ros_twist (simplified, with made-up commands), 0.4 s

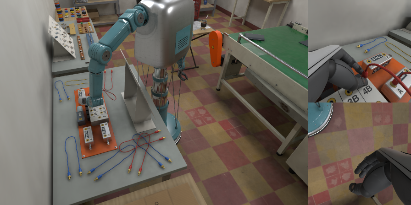R -21 -416 604, -68 -22 -70, 73 -11 -67, 25, tips 15 27 124, 21 67 125, 4 67 126. L 191 557 880, 44 -60 -67, -77 -63 7, 2, tips 12 -34 125, 16 -58 126, 7 -45 63. Base. Camera -775 1130 1795, 44 -60 -67, -80 -60 2

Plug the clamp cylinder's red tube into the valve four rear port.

right_twist: {linear: {x: 0.000, y: 0.000, z: 0.000}, angular: {x: 0.00, y: 0.00, z: 0.00}}
right_gripper: {position: 0.025}
right_thumb: {thumb_x: 0.000, thumb_y: 0.000, thumb_z: 0.000}
right_index: {index_x: 0.000, index_y: 0.000, index_z: 0.000}
right_middle: {middle_x: 0.000, middle_y: 0.000, middle_z: 0.000}
left_twist: {linear: {x: -0.001, y: -0.002, z: -0.017}, angular: {x: 0.00, y: 0.00, z: 0.00}}
left_gripper: {position: 0.000}
left_thumb: {thumb_x: 0.000, thumb_y: 0.000, thumb_z: 0.000}
left_index: {index_x: 0.000, index_y: 0.000, index_z: 0.000}
left_middle: {middle_x: 0.000, middle_y: 0.000, middle_z: 0.000}
cmd_vel: {linear: {x: 0.000, y: 0.000}, angular: {z: 0.000}}
